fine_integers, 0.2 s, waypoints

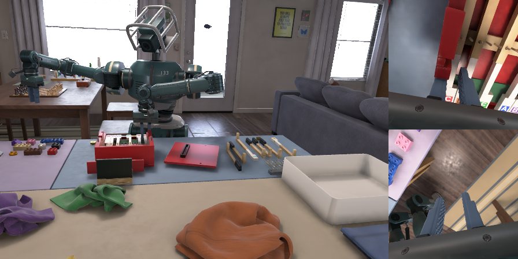R 217 -569 176, -1 0 -100, -43 -90 0, 28. L 339 5 59, 1 -1 -100, 23 -97 1, 18. Base. Camera 1622 259 507, -95 -2 -30, -4 100 4
21710,-56925,17625,-30607,6949,95,2829,33867,537,5923,31129,3680,107,1755,0,0,0

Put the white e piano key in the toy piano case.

21707,-56926,17625,-30607,6949,96,2828,33870,546,5929,31136,3683,114,2655,-8,15,1
